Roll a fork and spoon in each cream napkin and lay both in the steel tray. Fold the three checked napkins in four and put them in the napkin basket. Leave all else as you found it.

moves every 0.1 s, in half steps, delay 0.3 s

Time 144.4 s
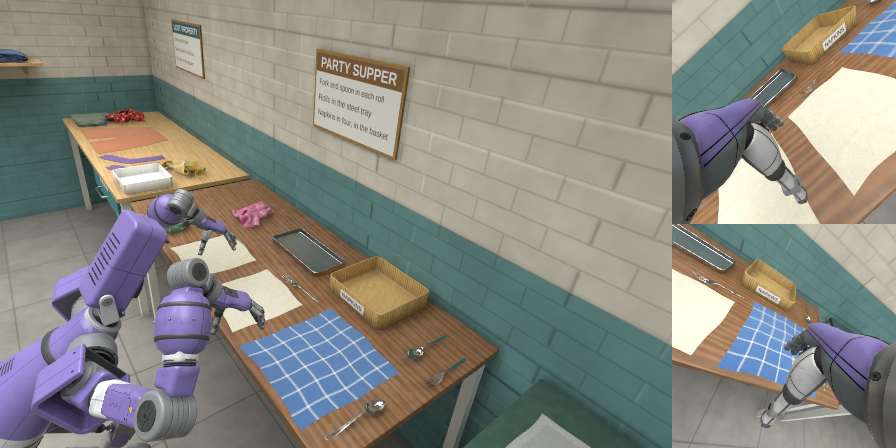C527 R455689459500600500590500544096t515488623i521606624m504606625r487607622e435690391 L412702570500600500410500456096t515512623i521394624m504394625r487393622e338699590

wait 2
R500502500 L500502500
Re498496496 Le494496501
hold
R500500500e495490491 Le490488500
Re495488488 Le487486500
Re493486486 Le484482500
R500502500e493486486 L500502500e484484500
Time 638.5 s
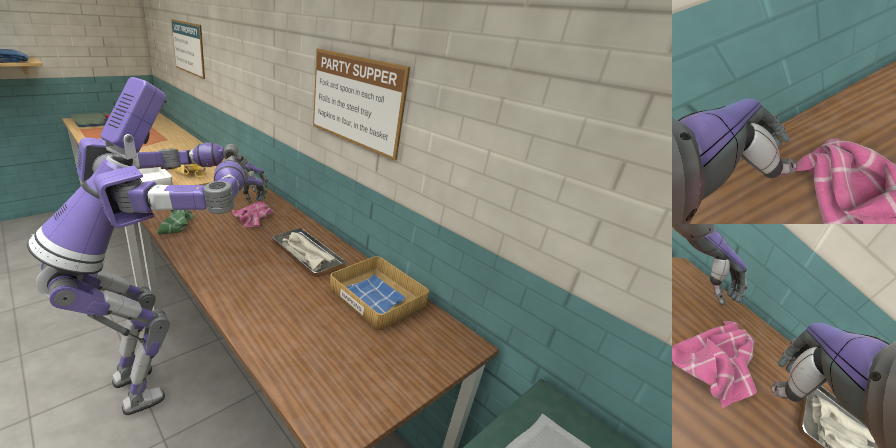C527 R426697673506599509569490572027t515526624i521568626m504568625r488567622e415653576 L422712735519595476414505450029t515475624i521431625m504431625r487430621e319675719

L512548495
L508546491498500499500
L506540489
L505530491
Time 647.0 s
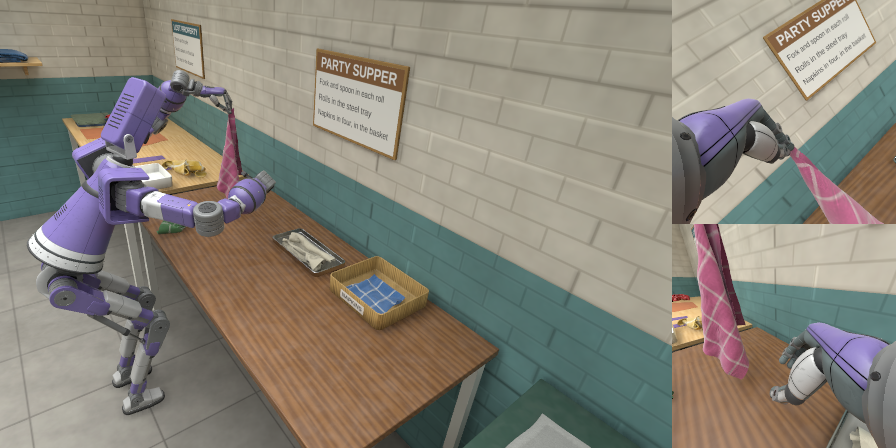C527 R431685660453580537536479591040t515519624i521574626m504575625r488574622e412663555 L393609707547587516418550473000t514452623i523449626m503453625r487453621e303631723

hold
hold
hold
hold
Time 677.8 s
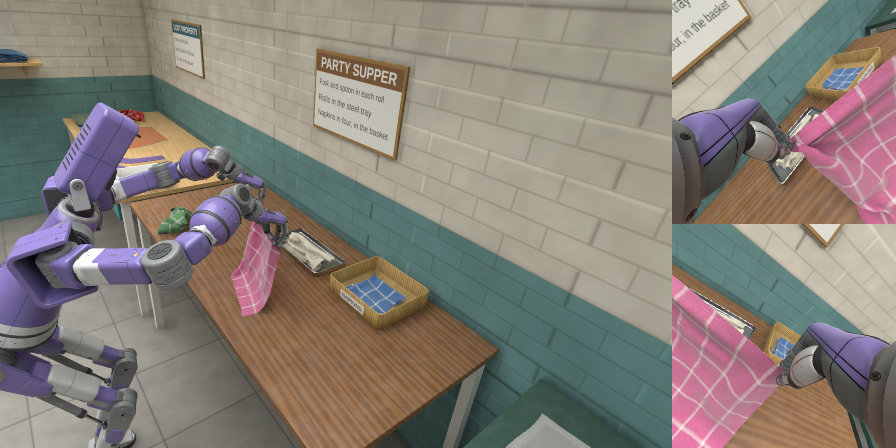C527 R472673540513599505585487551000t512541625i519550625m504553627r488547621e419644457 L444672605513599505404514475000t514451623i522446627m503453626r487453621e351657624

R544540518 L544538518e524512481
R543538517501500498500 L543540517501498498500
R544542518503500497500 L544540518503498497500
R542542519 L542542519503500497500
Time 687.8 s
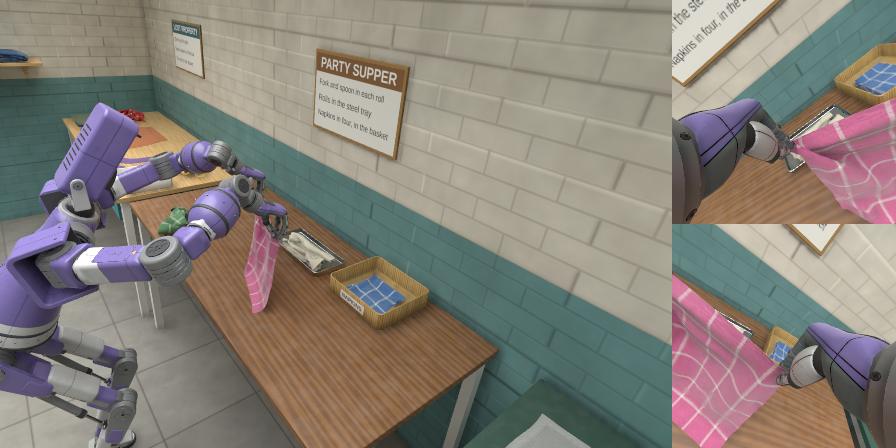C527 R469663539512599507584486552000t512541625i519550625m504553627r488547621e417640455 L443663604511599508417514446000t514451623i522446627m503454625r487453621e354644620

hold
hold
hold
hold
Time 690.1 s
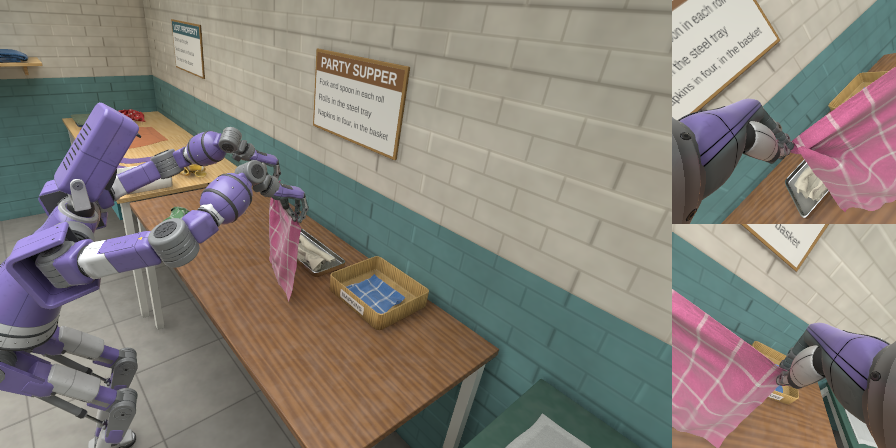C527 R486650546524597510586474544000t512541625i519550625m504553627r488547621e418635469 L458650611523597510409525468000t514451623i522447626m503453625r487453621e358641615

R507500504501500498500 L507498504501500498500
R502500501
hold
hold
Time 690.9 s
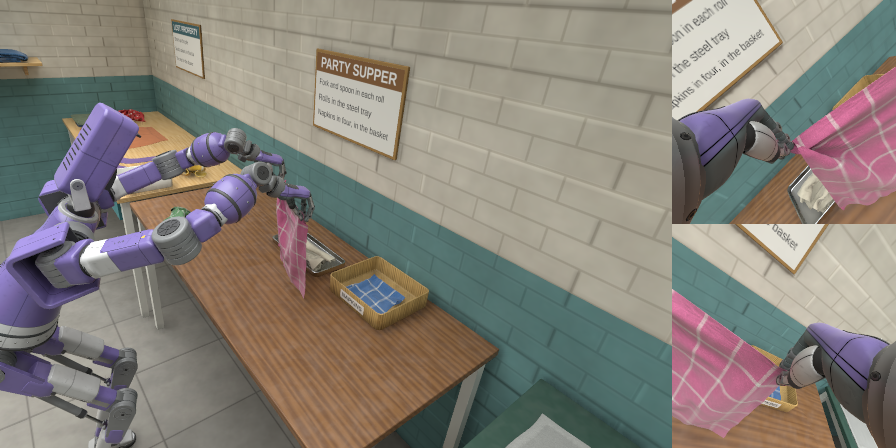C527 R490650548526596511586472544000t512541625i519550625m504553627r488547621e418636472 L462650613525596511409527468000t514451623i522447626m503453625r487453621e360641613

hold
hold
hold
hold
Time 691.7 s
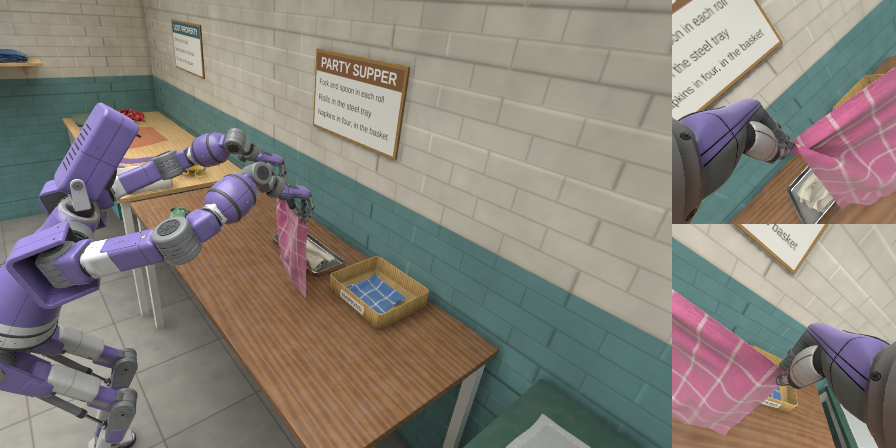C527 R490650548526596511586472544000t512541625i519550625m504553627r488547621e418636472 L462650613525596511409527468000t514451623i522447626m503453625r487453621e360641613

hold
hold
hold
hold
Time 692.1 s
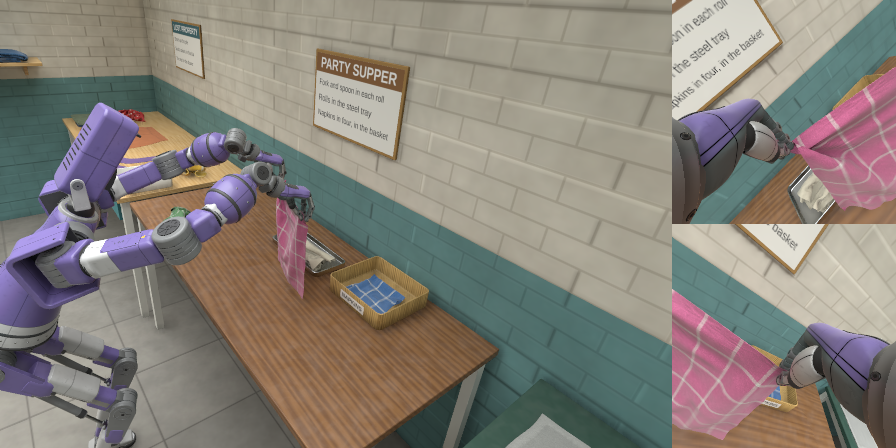C527 R490650548526596511586472544000t512541625i519550625m504553627r488547621e418636472 L462650613525596511409527468000t514451623i522447626m503453625r487453621e360641613

hold
hold
hold
hold
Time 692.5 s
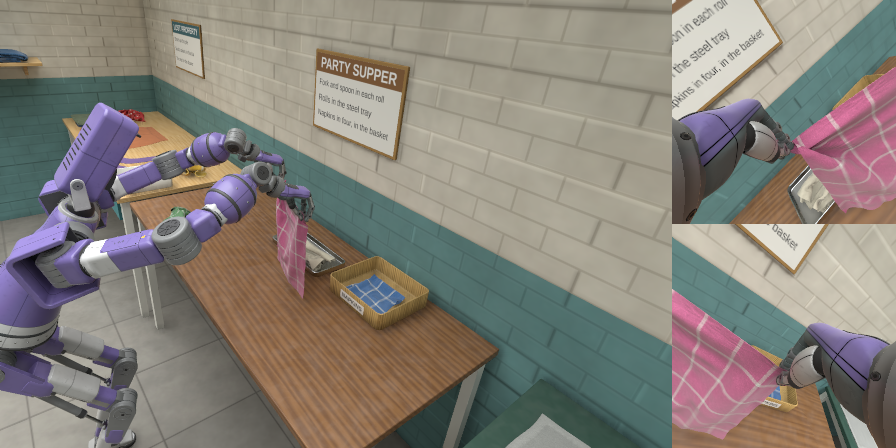C527 R490650548526596511586472544000t512541625i519550625m504553627r488547621e418636472 L462650613525596511409527468000t514451623i522447626m503453625r487453621e360641613

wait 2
R497510497500498500500 L497510497
R493520496 L493522496501502498500
R487532494498496499500 L487532494501504498500
R481536492500494497500 L481536492501506498500
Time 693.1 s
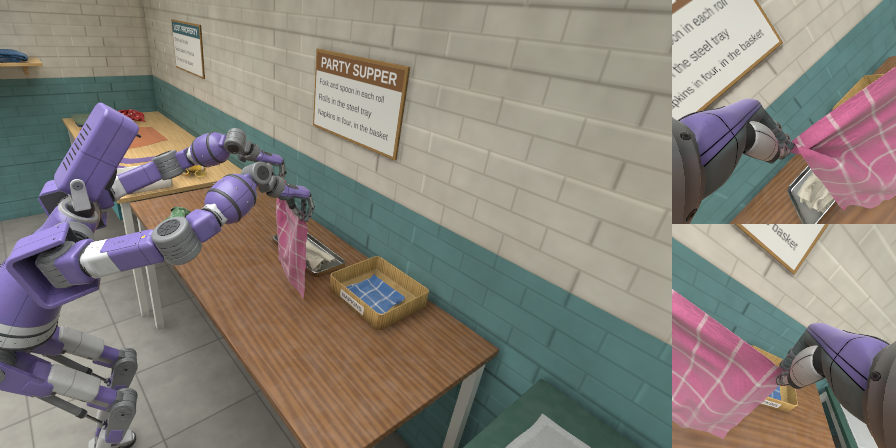C527 R490650548526596511585472544000t512541625i519550625m504553627r488547621e418636471 L462650613525596511409527468000t514451623i522447626m503453625r487453621e360641613

R473536488e502514460 L473536488
R469532485500498500500e497504459 L467532486501502498500
R461526484498498499500e496508458 L461528484
R456524482e496512458 L457524483
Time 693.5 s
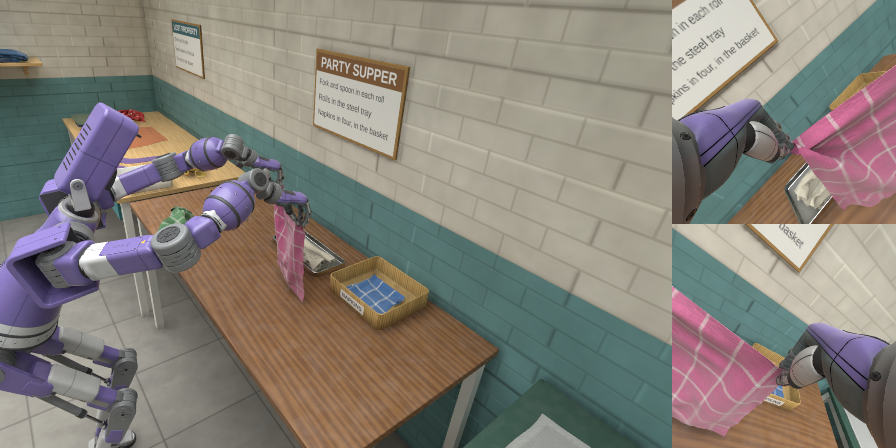C527 R487657546527596512584471546000t512541625i519550625m504553627r488547621e419639464 L459657611527596511409529471000t514451623i522447626m503453625r487453621e355646619

R454524480499500502500e495508462 L456526482
R455524479 L454524480
R457524480499500504500 L456524482499500504500
R457526480 L456524482
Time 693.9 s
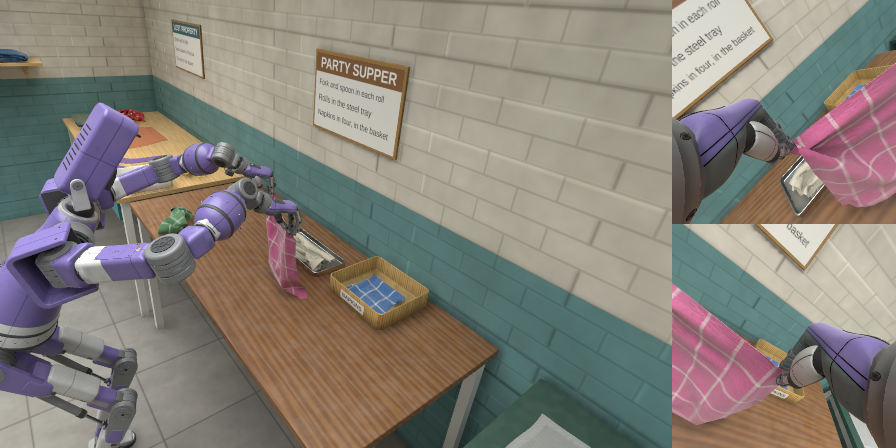C527 R478662543527595512583470547000t512541625i519550625m504553627r488547621e418641456 L451662608528595512409530472000t514451623i522447626m503453625r487453621e349650625

R458524481499500504500 L457524480497502503500
R457524483 L457524483497500503500
R457524483497500503500 L458526481498500506500e477502512
R458526481498498506500 L460528483498500506500
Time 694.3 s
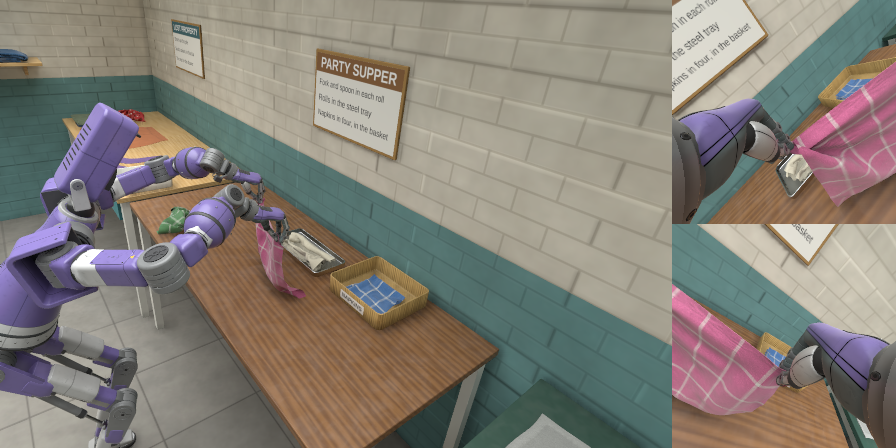C527 R469668539526596511584472547000t512541625i519550625m504553627r488547621e416643449 L441668604526596511408528472000t514451623i522447626m503453625r487453621e343652628

R461530481496498507500 L461528484498500506500
R463532482496500507500 L460532483496500507500
R463532485498500506500 L461530484496500507500
R463532485498500506500 L463532485496500507500
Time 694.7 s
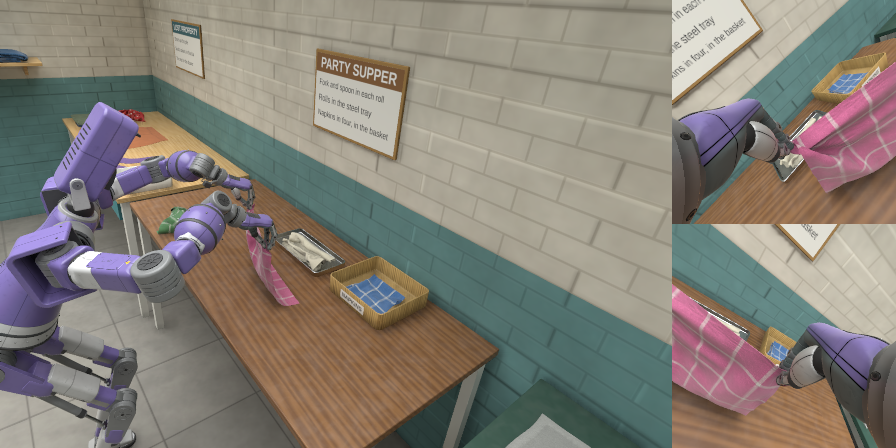C527 R460673535523597510584475548000t512541625i519550625m504553627r488547621e415645444 L432673600523597510408525472000t514451623i522447626m503453625r487453621e338654631

R463534485496500507500e494506485 L464534484498500506500
R464532484496500507500e492502481 L464534484498500506500
R464532484496500507500 L465534487496500507500
R464534484495500509500 L464534484495500509500
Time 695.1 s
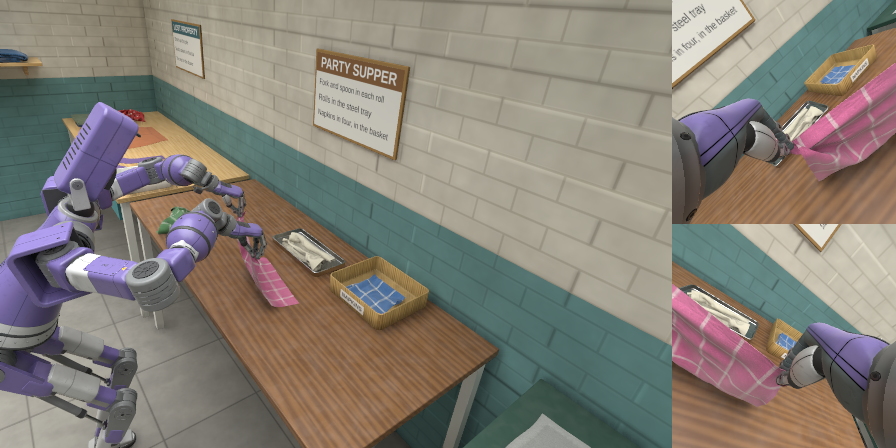C527 R452680532519598508585480548000t512541625i519550625m504553627r488547621e414647440 L424680596519598507406520471000t514451623i522447626m503453625r487453621e334656633

R464538484495500509500 L464536484497500510500e489504504
R466536485495500509500 L466536485497500510500e485500506
R467532486497500510500 L469532487495500509500e485506506
R473526488498500509500 L473526488496500507500
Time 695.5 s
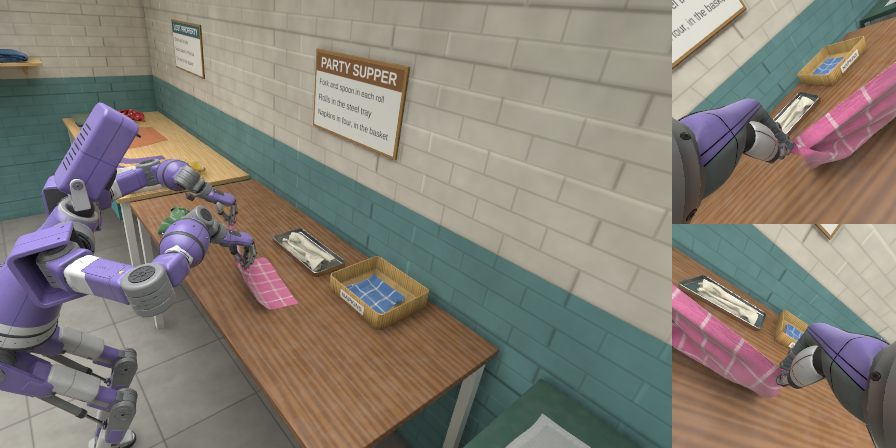C527 R444687528513599506586486549000t512541625i519550625m504553627r488547621e413649437 L416687593514599505406515470000t514451623i522447626m503453625r487453621e331659634

R479524491498500506500 L479524491498500506500
R487514494497500503500 L487514494499500504500
hold
hold
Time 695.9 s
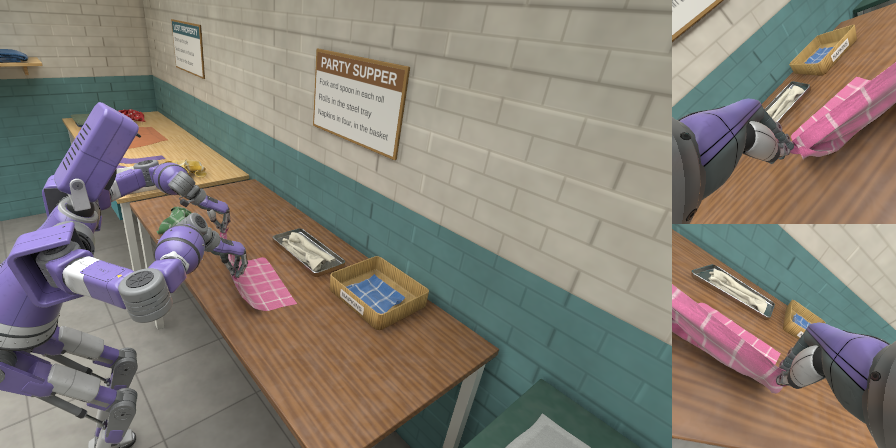C527 R437694525507600504587492549000t512541625i519550625m504553627r488547621e412651435 L410694590508600503405508470000t514451623i522447626m503453625r487453621e329660635

R500500500 L500500500
hold
hold
R508502506499500502500 L506502505499500502500
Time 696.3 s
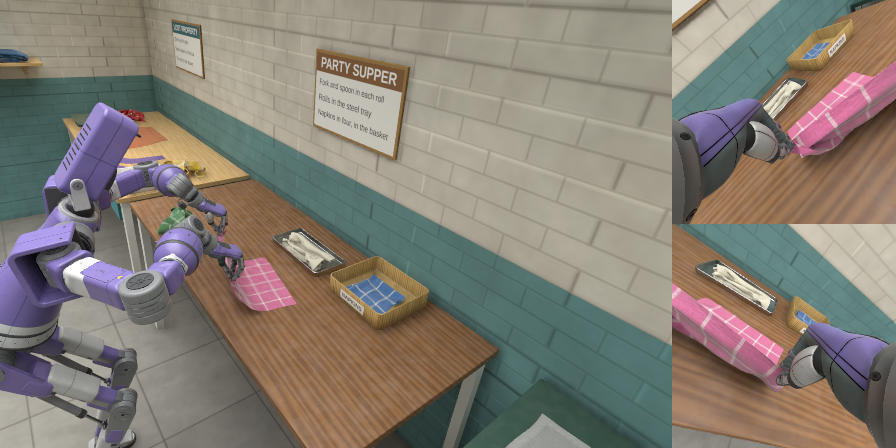C527 R436695525506600503587493549000t512541625i519550625m504553627r488547621e412651435 L408695590506600503405507470000t514451623i522447626m503453625r487453621e329660635

R517506514499498504500 L513506513499500504500
R528510523498498506500 L522510521498500506500
R535512526496498507500 L527512524496498507500
R538514529496498507500 L533514527496496507500
R541514529496496507500e515500535 L537514525496496507500
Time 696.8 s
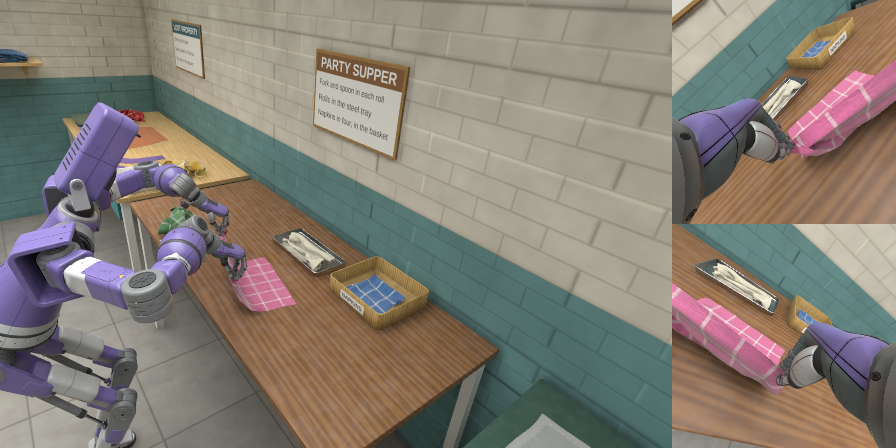C527 R439696527504600502587496550000t512541625i519550625m504553627r488547621e413651438 L411696592504600502405504470000t514451623i522447626m503453625r487453621e330661635

R546518522496496507500e512498530 L540518517496498507500
R550520515496498507500 L544520513496498507500
R552520512496498507500 L546522510496498507500
R551524511496498507500 L545524508496498507500
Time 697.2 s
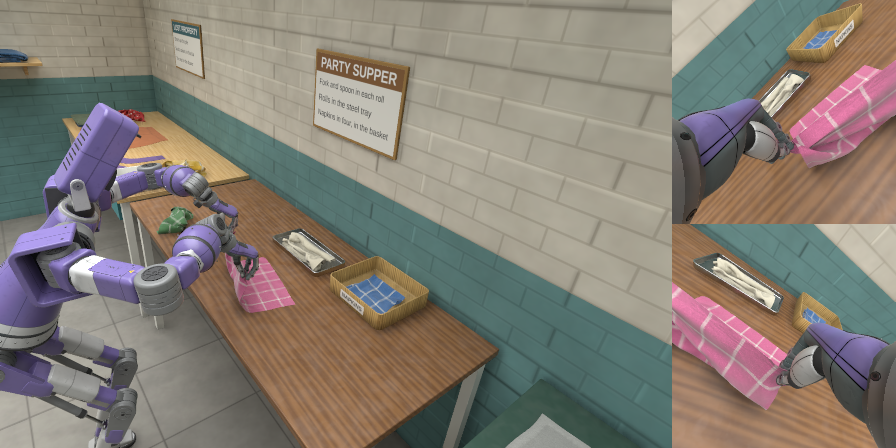C527 R448699533497600499586503552000t512541625i519550625m504553627r488547621e416652445 L418699597498600499405497468000t514451623i522447626m503453625r487453621e334662633

R550524512496498507500 L544524510496496507500
R547526512498498506500 L541526510498496506500e532500483
R545530514498498506500 L540528512498498506500e530502483
R544532515496496507500 L538530513498498506500
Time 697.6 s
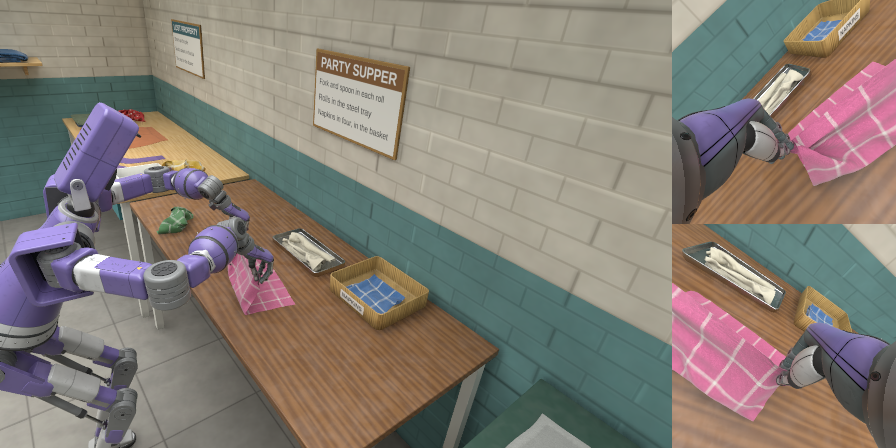C527 R458704535491600496584509553000t512541625i519550625m504553627r488547621e419654452 L427704599492600496406491466000t514451623i522447626m503453625r487453621e342664629

R541534516496496507500 L537534512496498507500
R541534516496498507500 L535536513496498507500
R540536514496498507500 L534536512496496507500
R539536516495498506500 L531538513496496507500
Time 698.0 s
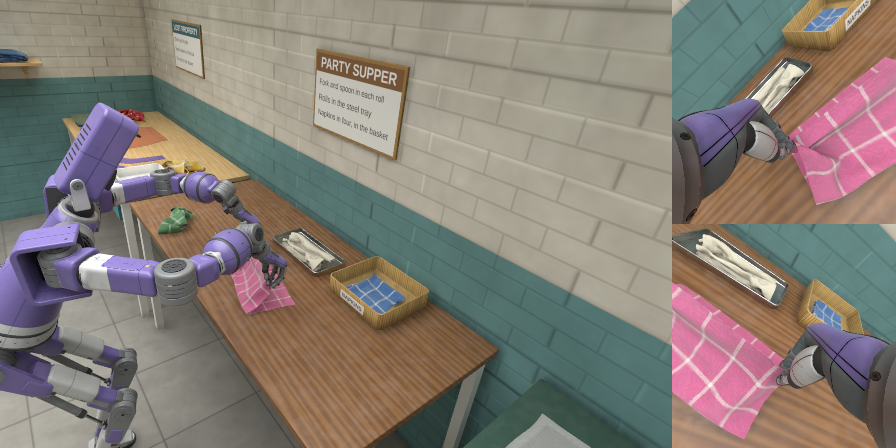C527 R467711538486599493582516554000t512541625i519550625m504553627r488547621e421657460 L435711601486599493407485465000t514451623i522447626m503453625r487453621e349665625

R539540516495498506500 L531540513496496507500
R536540516496498507500 L530540514496498507500
R528540513498498506500 L527538512498498506500
R522534511496498505500 L521536509496500505500
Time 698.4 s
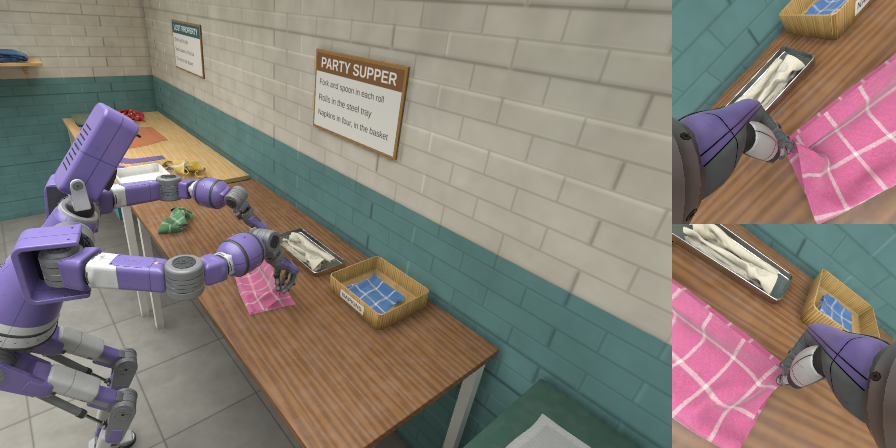C527 R475718541480597490581522555000t512541625i519550625m504553627r488547621e421662472 L442719603481598490409478463000t514451622i522447626m503453625r487453621e356668619

R516528508 L514528509497500503500
R511520506499500502500 L509520508499500502500
hold
hold
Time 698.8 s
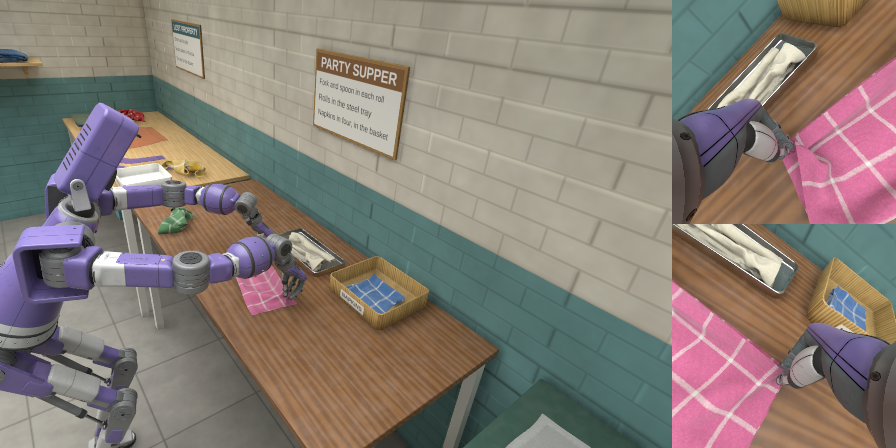C527 R480726544476596487579527556000t512541625i519550625m504553627r488547621e420666483 L446726606477596487411473464000t514451622i522447626m503453625r487453621e361671614

R501500498 L500500500
hold
Rt505525490 Lt503485493i497516493
Rt504516494i501492497m500495496r499505501 Lt503494496i498509496m501500498r500495501
R502500501t503500498i502507501m500506498r499514501 L502500501t502510501i500495500m500489500r500490500
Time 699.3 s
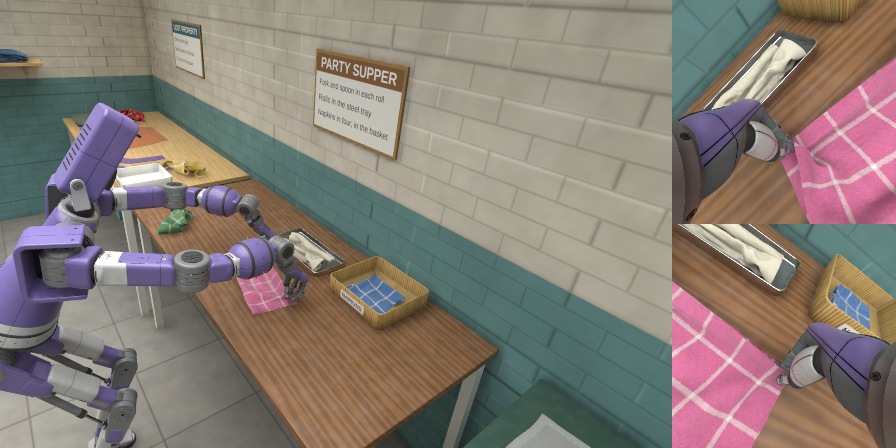C527 R481727544476596487579527556000t512541625i519550625m504553627r488547621e420667485 L447727606477596487411473464000t514451622i522447626m503453625r487453621e361672613

R502500501498502499500t503488499i501514500m500512498r500516500 Lt502520502i500488499m500483500r500482500
R502500501500502497500t503486499i500517500m500513499r501510499 L502500501503498500500t502525503i499486500m500487501r500487500
R502498501i500513498m500508500r501508500 L502498501t501521502i499489498m501489500r501491500
R503498500501500498500t500495500i500506499 L503498500501500498500t500508501i499496500r501495500
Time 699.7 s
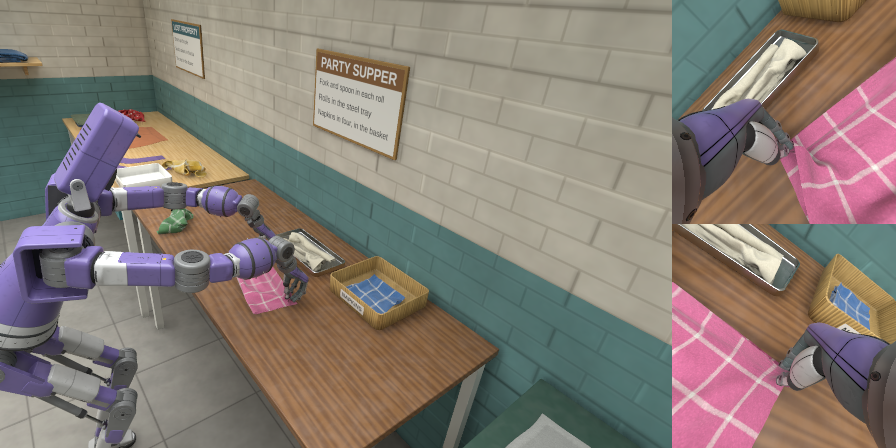C527 R481727544476596487579527555004t514538624i521555627m504558625r487559622e420667485 L447727606477596487411473464000t514457622i522441626m503444625r487443622e362672613

R502500501503500497500i500501500r500503500 L502500501503500497500t500501500i500499500m500496500
R502500501 L502500501503500497500t500498500r500498500
R502500501503500497500 L503498503501500496500
R503498503503500497500 L503498503501500496500
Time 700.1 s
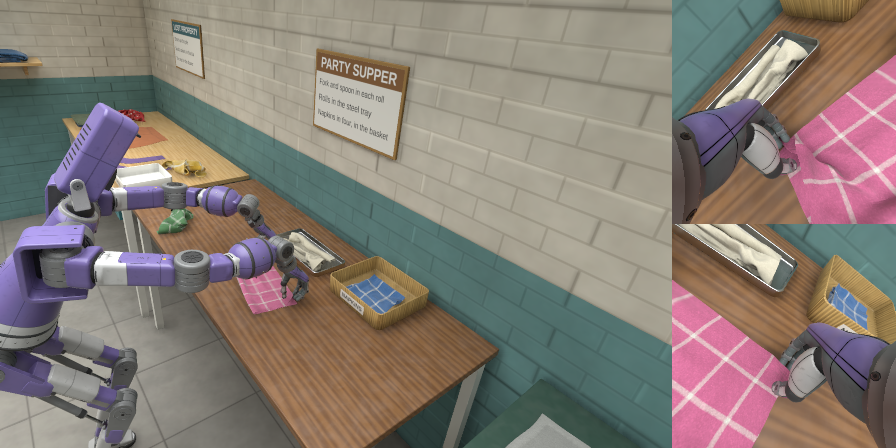C527 R482727544478597488580525555025t515527624i521567625m504566625r488567622e420667484 L447727606478597489411475463028t515475625i521432625m504433625r488433622e362672613

R504498501501500496500e501492496 L503500503503500497500
R504498501501500496500 L503498503
L502498501501500498500
hold
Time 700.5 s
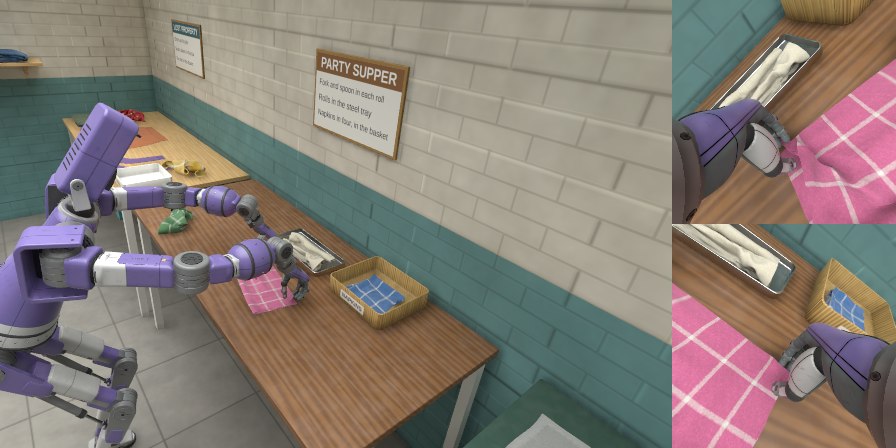C527 R482727544481597489580522555025t515527624i521567625m504566625r488567622e420666483 L448727607480598490410478462026t515474624i521432625m504433625r488432622e361672614

R500500500
hold
R502498501
R507494504503500497500 L505496504501500496500
R512490507505498494500 L510490510504500493500
R515484507506498489500 L511482514504502488500
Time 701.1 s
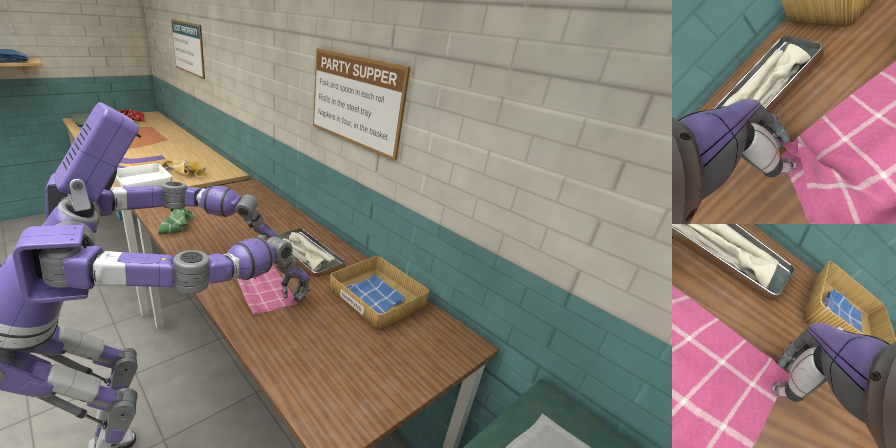C527 R483727545481598490581521555025t515527624i521567625m504566625r488567622e420666483 L448727607481598490410479462026t515474624i521432625m504433625r488432622e361672614

R515476504507500488500 L511476514506502487500
R508468499507500488500 L504470511506500487500e485484519
R503462497506500489500 L498462506506500489500
R499460494506500489500 L492458504506500489500
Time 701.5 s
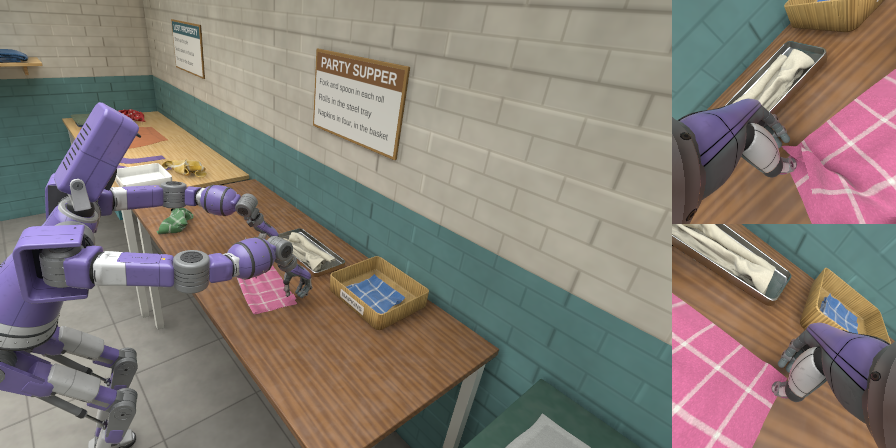C527 R485724546487599493581515556025t515527624i521567625m504566625r488567622e421665481 L450724609487599493409485462026t515474624i521432625m504433625r488432622e359671616

R495460496506500489500 L492460501505500491500
R492462494505500491500 L490464500504500493500
R486466491504500493500 L487466494504500493500
R480472486504500495500e499478460 L479470491504500495500
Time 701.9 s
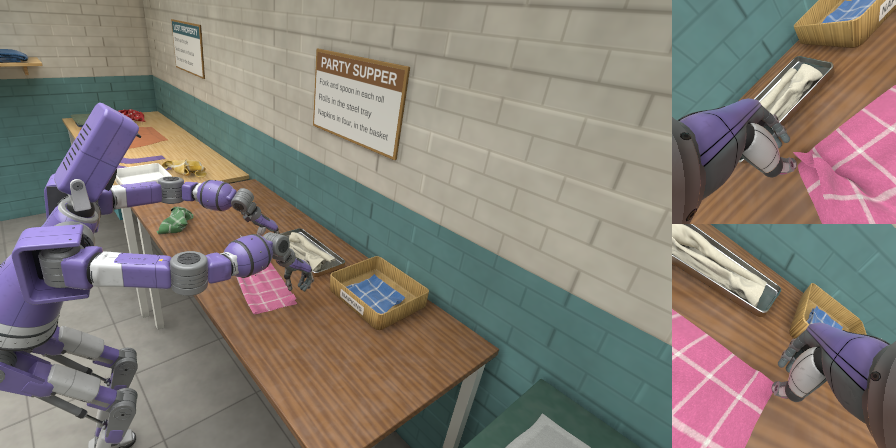C527 R486716545495600497582506557025t515527624i521567625m504566625r488567622e421662474 L450716611495600497408495462026t515474624i521432625m504433625r488432622e355667620

R476472483503500497500 L476472485504500495500
R473476483503500497500 L473478483501500496500
R474482484503500497500 L473482483501500496500
R477488487 L479488485
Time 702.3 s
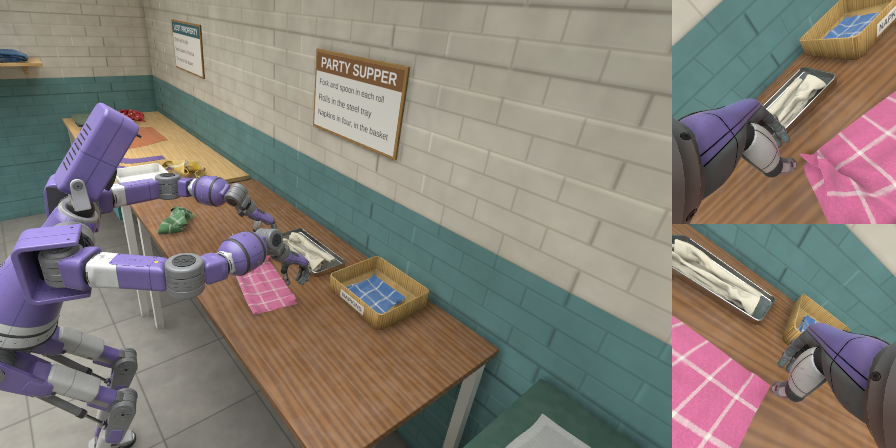C527 R483709543500600500582500557025t515527624i521567625m504566625r488567622e421657466 L447709610500600500408500462026t515474624i521432625m504433625r488432622e351665623

R484492492501500498500 L486492489501500498500
R491496495 L492496494
hold
hold
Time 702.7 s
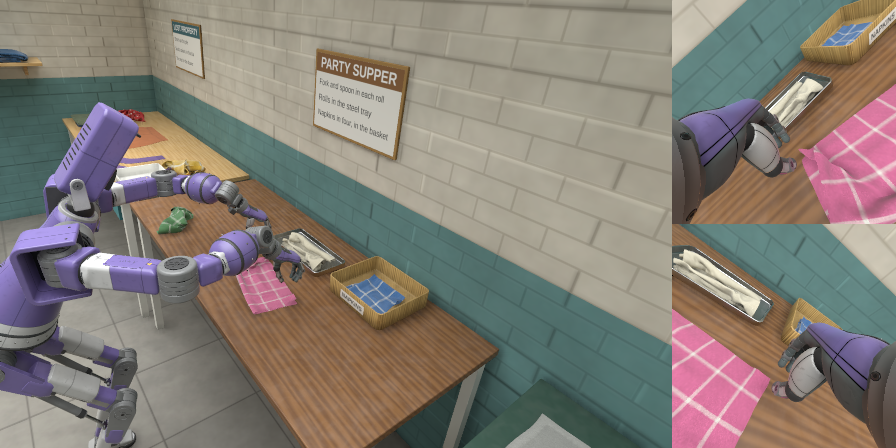C527 R478706540502600502582497557025t515527624i521567625m504566625r488567622e420656459 L442706606503600501408503462026t515474624i521432625m504433625r488432622e348665626

hold
hold
B500498502
B500495505
B500491509
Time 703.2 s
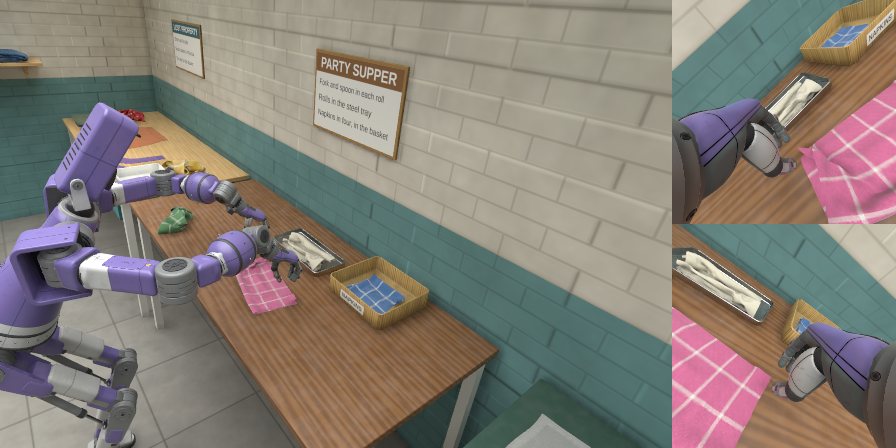C527 R477706540503600502582497557025t515527624i521567625m504566625r488567622e420656459 L441706606503600501408503462026t515474624i521432625m504433625r488432622e348665626

B501489512
B501486514
B501484516
B501481519
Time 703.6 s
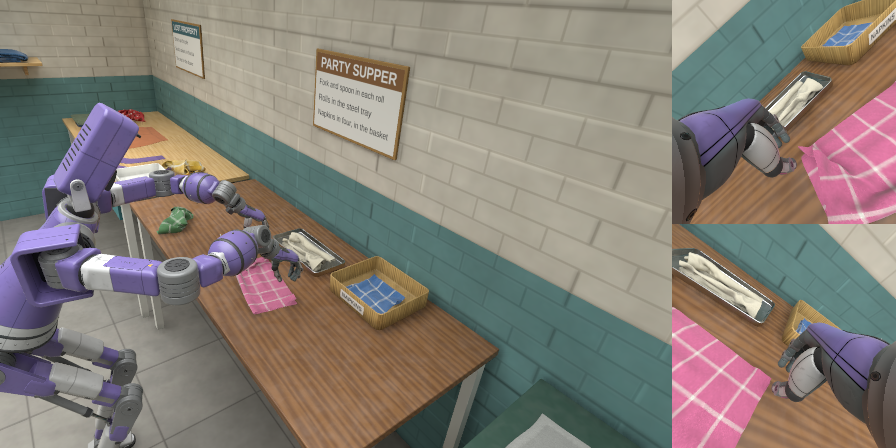C527 R478706541503600502581497559025t515527624i521567625m504566625r488567622e423656458 L440706606503600501409503460026t515474624i521432625m504433625r488432622e346665624

B501479522
B501477524
B501474526
B501472529
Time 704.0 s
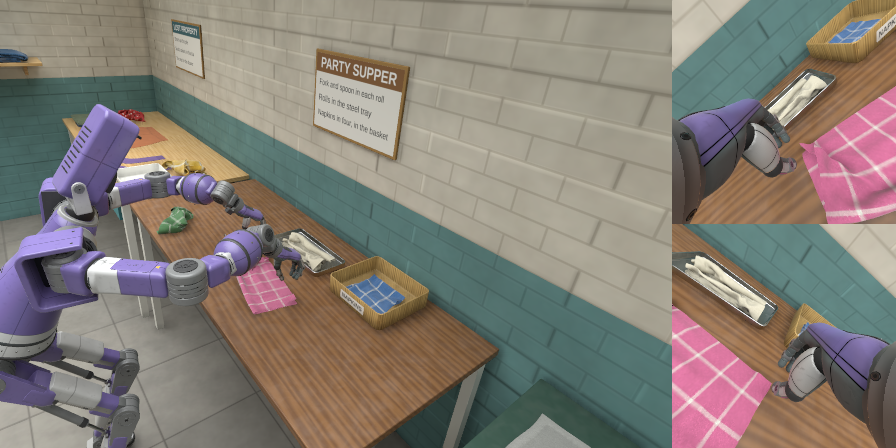C527 R479706544503600502578497563025t515527624i521567625m504566625r488567622e429656458 L438706606503600502411503455026t515474624i521432625m504433625r488432622e343665619

B501470530
B502468533
B502466535
B502465537
